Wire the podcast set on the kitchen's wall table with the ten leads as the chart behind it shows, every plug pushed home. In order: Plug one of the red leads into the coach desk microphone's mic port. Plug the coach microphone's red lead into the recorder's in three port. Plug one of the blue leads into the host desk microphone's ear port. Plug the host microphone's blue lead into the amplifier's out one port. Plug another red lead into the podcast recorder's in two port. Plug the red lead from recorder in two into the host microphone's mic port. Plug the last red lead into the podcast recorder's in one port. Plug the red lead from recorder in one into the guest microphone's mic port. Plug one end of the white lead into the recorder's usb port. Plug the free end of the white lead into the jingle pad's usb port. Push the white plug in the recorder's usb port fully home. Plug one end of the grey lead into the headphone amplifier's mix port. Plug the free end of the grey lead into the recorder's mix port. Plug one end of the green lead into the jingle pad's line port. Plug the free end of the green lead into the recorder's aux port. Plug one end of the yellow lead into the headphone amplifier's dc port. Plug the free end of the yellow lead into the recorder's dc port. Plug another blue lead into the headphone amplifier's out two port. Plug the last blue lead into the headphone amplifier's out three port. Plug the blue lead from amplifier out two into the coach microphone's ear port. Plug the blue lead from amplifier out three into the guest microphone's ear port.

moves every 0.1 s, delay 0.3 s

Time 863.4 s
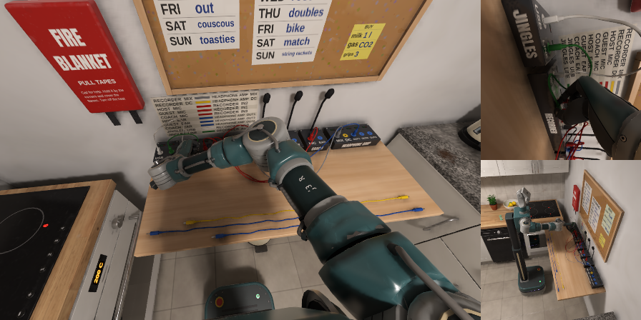C551 R460636367558569544459477588001t514536624i516559626m507544570r490541562l479540556e517570318 E493552

R501499499t504512497i502487496m500500498r499501498l500500498e504506499
R500493498i502486495m500500497r500500497e505505500
R500488496t503513496l501501498e506502501
R499483493501501502500t502511496i502489496m500500497r500501497l501501498e507501502
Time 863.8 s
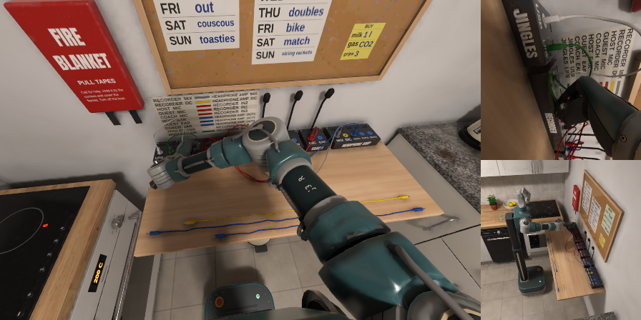C551 R460635366558569544459477589000t515536624i516558626m507544570r490541562l479540556e517570318 E493552

R500482491502503504500t501507498i501493498m500500497r500501498l500501498e509506501
R500484490503506508500t501506498i501494498e509512499
R501487492504508511500t501507498m499500500e508517497
R501490493505510513500r500500501l500500501e507524494
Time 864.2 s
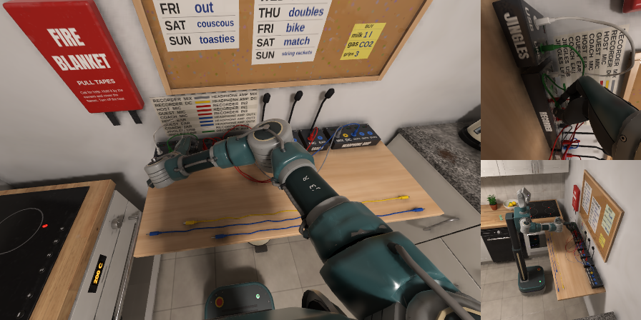C551 R460630364557570544462475589000t516536624i516557626m507544566r490542558l479541553e520572318 E493552

R501492494505511515500e506529491
R502494494505512515500m500500501e504528490
R502493495506512515500t501509498i501492498
R500493494506512515500t501510497i502491497m500500499r499501499l501500499
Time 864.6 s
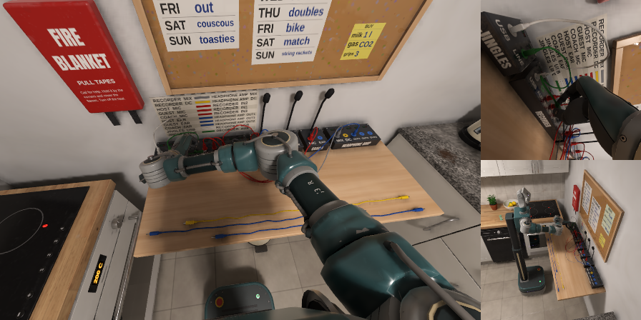C551 R459626361549577541479465591001t516535624i516558626m506544565r490542558l478541553e523581316 E493552

R500493494506512516500t500508498i501492498r499501498
R500494494506511516500t500506498i501493498m500500499r500500499e499505498
R501494494506511516500m500500501e499502499
R500493494505511515500r500499501l500500501
